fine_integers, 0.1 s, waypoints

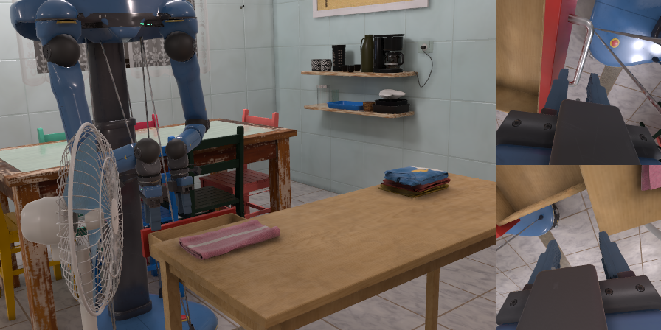R 446 -107 833, -4 1 -100, 98 -18 -4, 58. L 213 119 769, 14 0 -99, -99 -7 -14, 30. Base. Camera 1888 -726 1348, -81 55 -22, 57 82 -4
44552,-10672,83309,-23882,-19884,334,5798,21340,11933,76863,-22200,20718,-1569,2981,0,0,0

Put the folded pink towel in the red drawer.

45386,-10518,83309,-24731,-18658,330,5798,22731,12189,78863,-22713,20297,-1547,5781,84,23,1
